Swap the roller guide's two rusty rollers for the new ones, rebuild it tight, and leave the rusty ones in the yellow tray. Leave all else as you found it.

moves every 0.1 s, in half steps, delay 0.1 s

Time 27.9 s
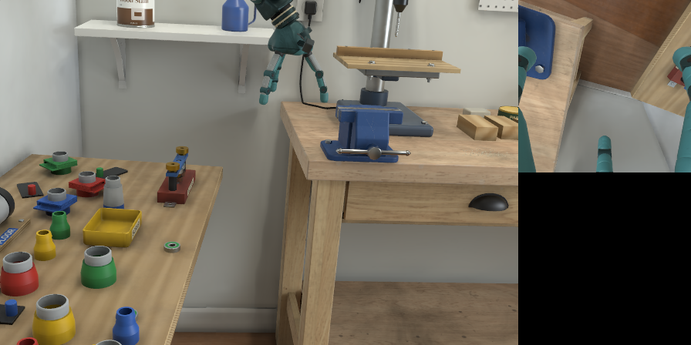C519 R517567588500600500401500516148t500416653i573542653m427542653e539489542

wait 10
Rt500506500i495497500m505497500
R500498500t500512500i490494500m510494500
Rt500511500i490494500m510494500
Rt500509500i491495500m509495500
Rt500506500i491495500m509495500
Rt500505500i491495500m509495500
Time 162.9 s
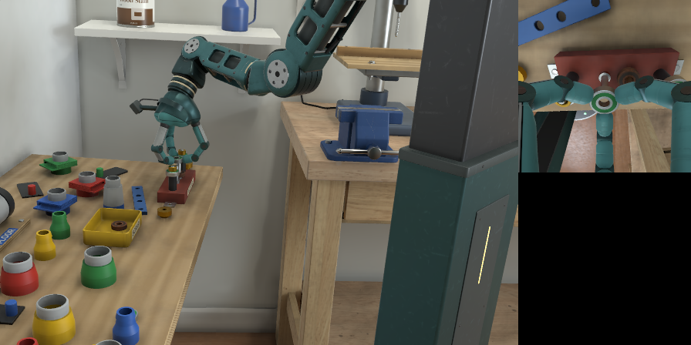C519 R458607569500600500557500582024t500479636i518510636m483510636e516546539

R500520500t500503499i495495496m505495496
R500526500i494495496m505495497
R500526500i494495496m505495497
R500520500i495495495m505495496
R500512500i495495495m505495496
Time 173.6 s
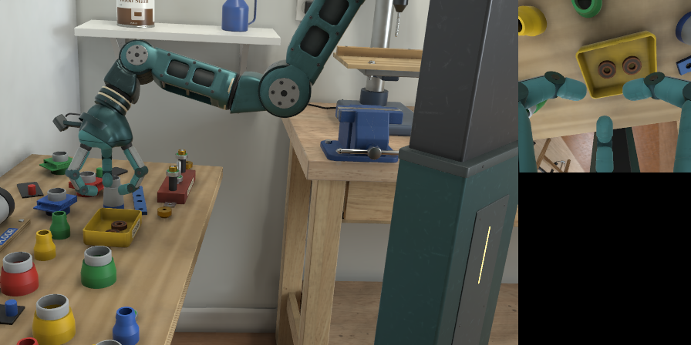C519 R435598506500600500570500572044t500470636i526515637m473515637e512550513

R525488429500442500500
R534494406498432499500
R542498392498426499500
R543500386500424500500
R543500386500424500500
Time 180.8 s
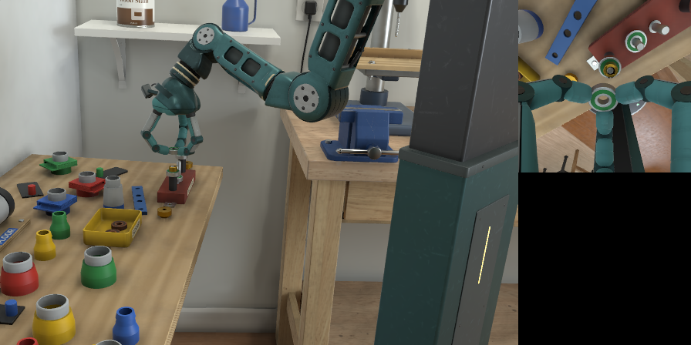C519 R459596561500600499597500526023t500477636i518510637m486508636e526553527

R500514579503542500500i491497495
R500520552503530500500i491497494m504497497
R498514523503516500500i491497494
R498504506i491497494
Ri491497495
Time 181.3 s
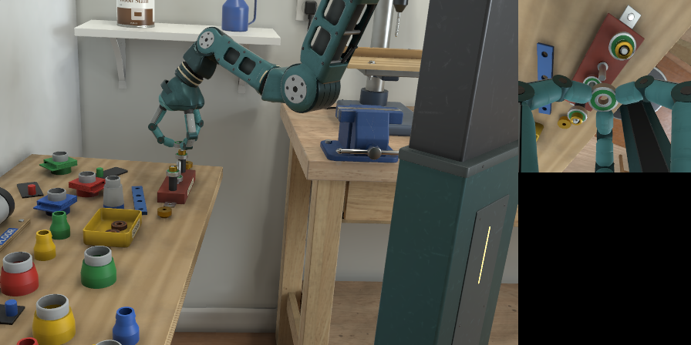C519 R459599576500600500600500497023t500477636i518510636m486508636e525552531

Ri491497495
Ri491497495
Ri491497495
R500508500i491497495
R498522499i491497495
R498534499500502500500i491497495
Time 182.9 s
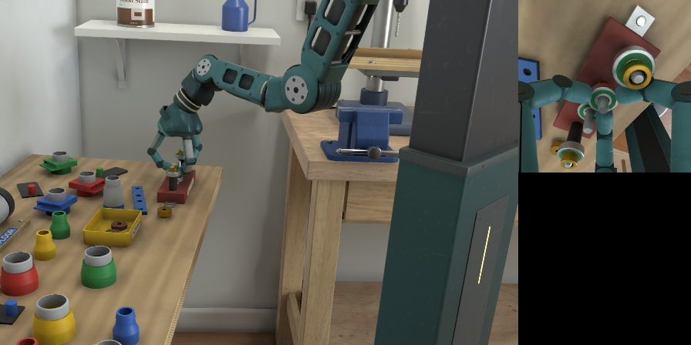C519 R459613576500600500600500496023t500477636i518510636m486508636e525552531

Ri491497495
Ri491497495
R500500500t500503499i495499498m502498499
R500502500t500499500i499500500m501500500
Ri501500500m499500500
Rt500498500i502501500m498501500
R500500500t500498499
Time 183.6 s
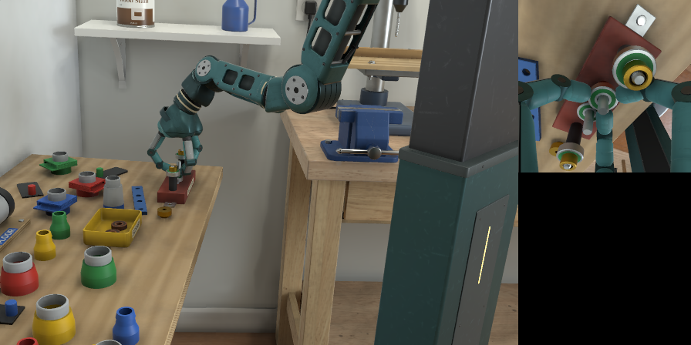C519 R459614576500600500600500496026t500475637i519511637m485509637e525552530

Rt500498499i502501499m497502499
Rt500497500i504502500m493504500
Rt500499500m493504500
R500494500
R500482500
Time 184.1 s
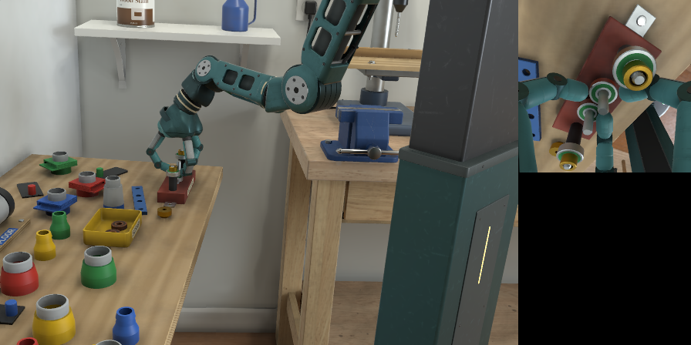C519 R459614576500600500600500496036t500473636i523513637m478513636e525552530

R500462500
R500438500
R501436513t500503500i498499499m501499500
R503454537500502500500t500505499i495497497m504498498
R502482551t500502500i499499499m501500500
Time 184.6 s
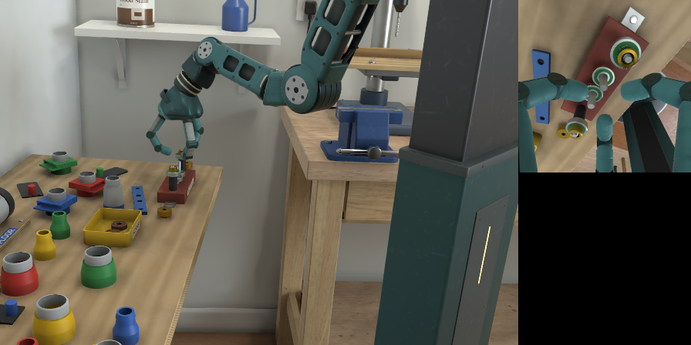C519 R459601578500600501600500495035t500474636i523513637m477513636e524551533

R502506556498502499500t500502499i497498499m503498499
R501522543t500499501i501500501m500500501
R500526520t500501500i498499500m502499500
R500524503t500499501i501501501m499500501
R501516498
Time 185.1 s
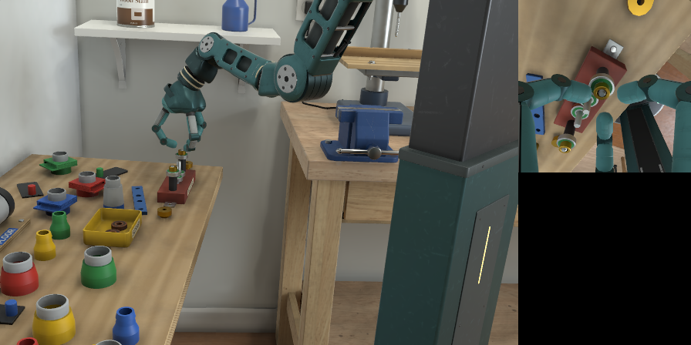C519 R459604588500600499600500494030t500476636i520512636m479512636e521548538

R501510498t500505501i497498501m504498501
R500508500t500505500
Rt500505500i496498500
Rt500504500i496497500m505497500
Ri496497500m505497500
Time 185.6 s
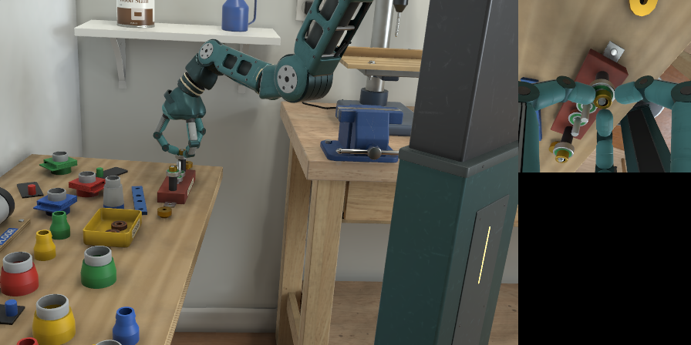C519 R459607587500600500600500494023t500481637i517510637m483510637e521549538

Rt500501500i496498500m505497500
Rt500498500i495497500m505497500
Rt500498499i500500499m503498499
Rt500503498i498499498m503498497
Rt500507497i496497496m504498496
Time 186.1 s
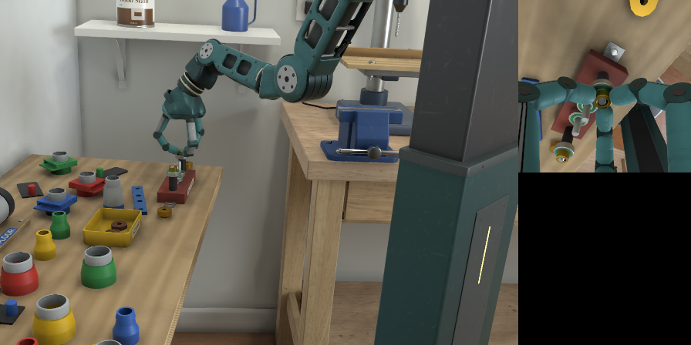C519 R459606587500600500600500494015t500480637i513508637m489506637e521549538

Rt500507497i495496496m504497496
Rt500504498i496497497m503498498
hold
R500498500i496497498
R500494500i496497498
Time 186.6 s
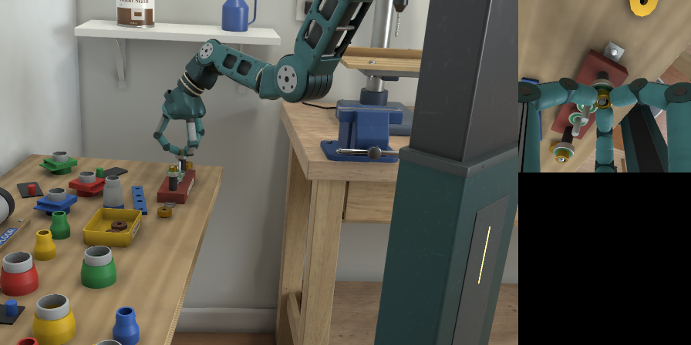C519 R459606587500600500600500494013t500483636i513507636m489506636e522549538

R500486500
R500476500
R501470486
R498470459i496496497
R498478444500502500500t500504498i496496497m503497498
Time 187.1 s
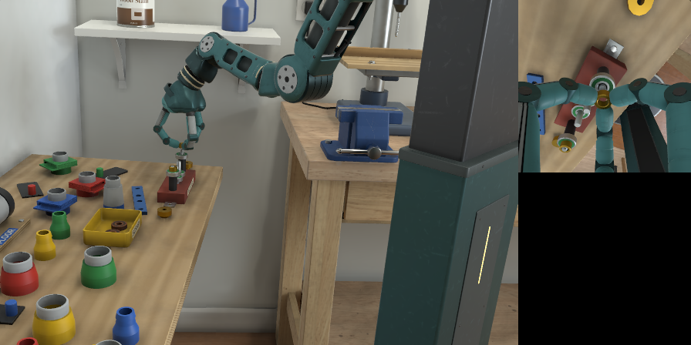C519 R459602586500600500600500494013t500483637i513507636m489506636e522549537

R496488448500504500500i496496497
R497496463t500505497i496496496m503497497
Ri496496496m503497497
Ri496496497m503497497
Ri496495497m503497497
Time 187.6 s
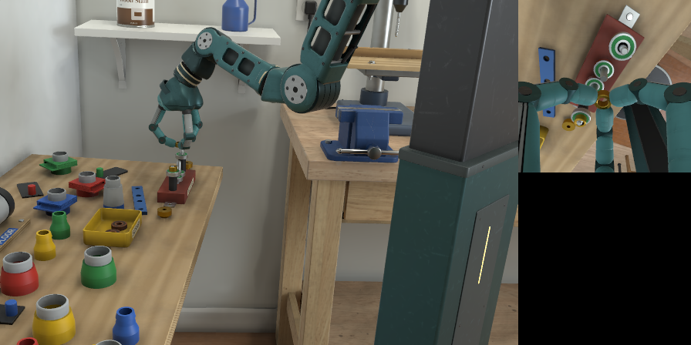C519 R459599576500600500600500492013t500483636i513507636m489506636e524552531

Ri496495497m504497497
R500508500i495495496m504497497
R500522500i495495496m504496497
R499534502i495495496m504496497
R500538503t500506497i495495496m504496497
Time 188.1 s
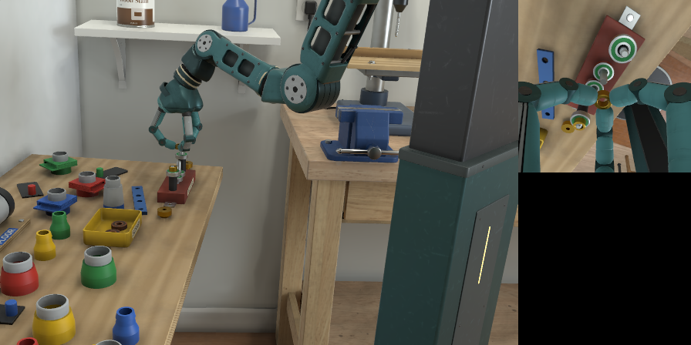C519 R459602576500600500600500492013t500483636i513507636m489506636e525552531

R500532503i495494496m504496497
R500524500i495494496m504496497
R500522500t500505497i495494496m504496497
R500526500i495494496m504496497
R500526500i495494496m504496497
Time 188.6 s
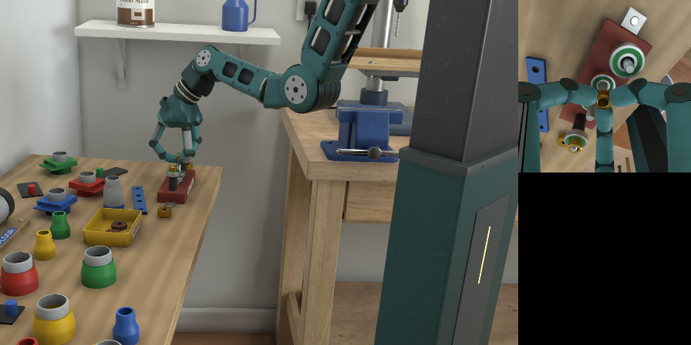C519 R459610576500600500600500493013t500483636i513507636m489506636e525552531

R500520500i495494496m504496497
R500512500i495494496m504496497
Ri495494496m504496497
Ri495494496m504496497
Ri495494496m504496497
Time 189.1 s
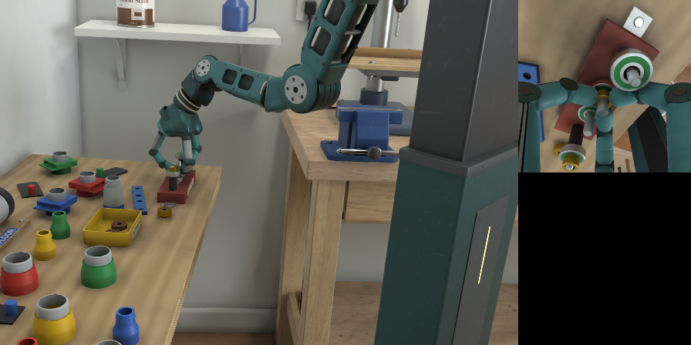C519 R459613576500600500600500492013t500483636i513507636m489506636e525552531

Ri495494496m504496497
Rt500503498i497497498m502498498
R500502500t500499500i499500500m501500500
Ri501500500m499500500
Rt500499500i502501500m498501500
Rt500498500i502501500m498501500
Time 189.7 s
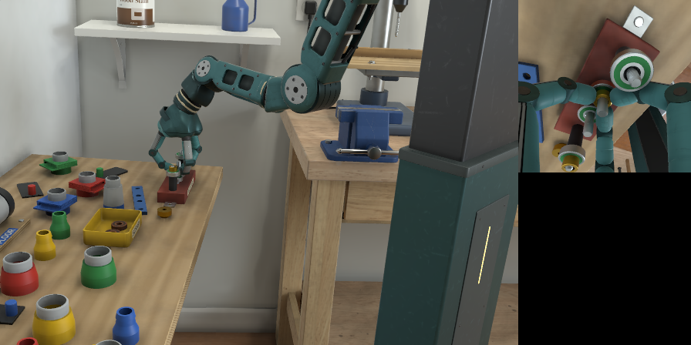C519 R459614576500600500600500492015t500481637i514508636m488507636e525552531

Rt500497500i503501500m497502500
Rt500493500i506504500m492505500
Rt500496500
R500494500
R500482500
